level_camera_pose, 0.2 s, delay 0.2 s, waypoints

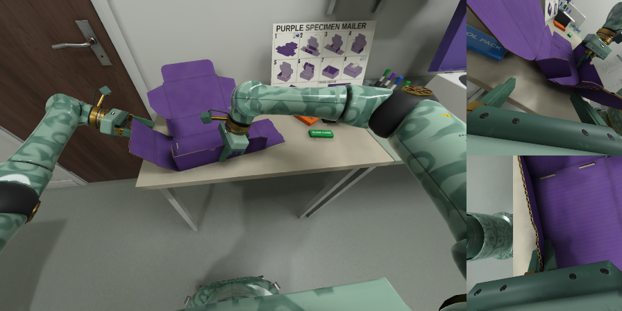R -36 403 308, -35 93 -12, -32 0 95, 3. L -294 374 407, 87 47 13, 30 -32 -90, 110. Base. Head -7 52. Camera 421, 0 79 61, 100 0 0
R491601327465593488468500595003 L426593352587547513530468410110 B500500500 E500500

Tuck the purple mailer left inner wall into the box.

R491602327468594488467500594000 L439590355594534508525452416110 B501500500
